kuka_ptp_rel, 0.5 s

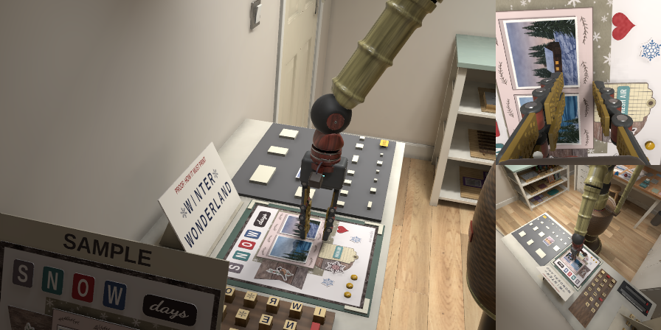R joints -21 24 33 93 -1 29 112, 552 198 38, 2 0 -100, -100 1 -2, 35. Torso joints 234. Base. Camera 415 1258 729, 24 -86 -45, -96 -29 4

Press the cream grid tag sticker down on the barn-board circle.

PTP_REL {A1 -3.74, A2 -1.33, A3 1.18, A4 2.77, A5 2.82, A6 0.51, A7 1.25}
